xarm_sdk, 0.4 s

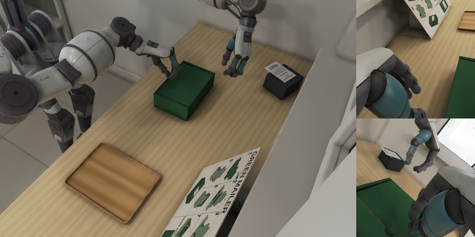R 588 70 127, 36 2 -93, 91 19 36, 0, tips 21 48 153, 30 67 155, 6 67 154. L 792 160 160, -32 -8 -94, -56 82 12, 30, tips 21 -33 154, 30 -83 154, 6 -83 155. Base. Camera 945 -738 928, -23 59 -78, 92 39 2
right.set_servo_cartesian([588.1, 69.8, 127.4, 158.9, 2.8, 100.7])
right.set_gripper_position(0)
right.move_thumb(21.2, 48.2, 153.0)
right.move_index(29.8, 66.8, 154.9)
right.move_middle(5.7, 67.3, 154.3)
left.set_servo_cartesian([792.2, 160.4, 160.1, 172.8, -18.2, -143.5])
left.set_gripper_position(214)
left.move_thumb(21.5, -32.9, 153.5)
left.move_index(29.6, -83.5, 154.3)
left.move_middle(6.0, -83.1, 154.6)
base.move(0.0, 0.0, 0.0)

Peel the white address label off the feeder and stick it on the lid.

right.set_servo_cartesian([607.5, 41.7, 136.1, 167.1, 2.9, 112.7])
right.move_thumb(24.0, 73.2, 143.3)
right.move_index(28.8, 48.4, 148.0)
right.move_middle(6.7, 57.1, 150.4)
left.set_servo_cartesian([793.2, 160.4, 160.1, 172.8, -18.2, -143.5])
left.set_gripper_position(213)
left.move_thumb(21.7, -32.9, 153.6)
left.move_index(29.9, -83.7, 154.5)
left.move_middle(6.0, -83.0, 154.6)
